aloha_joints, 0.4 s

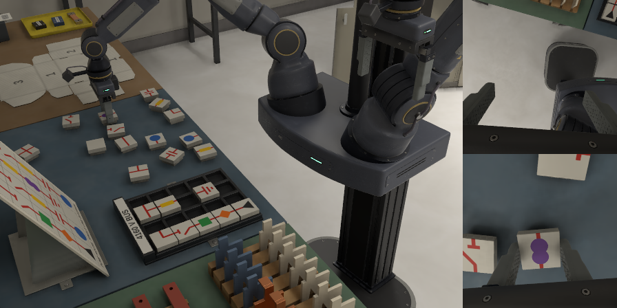R joints 31 41 -4 76 -18 54 -12, 480 -499 29, 0 0 -100, -21 -98 0, 47. L joints -16 -14 -8 91 -23 105 3, 282 320 395, 0 0 -100, 0 -100 0, 110. Torso joints 586. Base. Camera 1010 849 850, -48 -66 -57, -80 60 -4
[-0.278, -0.251, -0.136, 1.586, -0.394, 1.837, 0.048, 1.00, 0.542, 0.711, -0.062, 1.321, -0.309, 0.935, -0.210, 0.43, 0.586, 0.000, 0.000, 0.000]

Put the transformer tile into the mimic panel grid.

[-0.278, -0.251, -0.136, 1.586, -0.394, 1.837, 0.048, 1.00, 0.466, 0.624, -0.066, 1.375, -0.315, 0.989, -0.150, 0.34, 0.586, 0.000, 0.000, 0.000]
